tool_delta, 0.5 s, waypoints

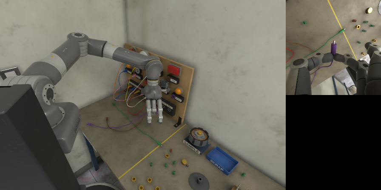R 53 610 688, -1 97 -23, 13 -22 -97, 0, tips 0 -13 158, 30 95 176, 0 10 160, -30 95 176. Base. Camera 798, 0 58 82, 100 0 0

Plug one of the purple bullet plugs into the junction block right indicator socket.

R520423543537535458500t500507496i500500500m500489494r500500499 B500500500
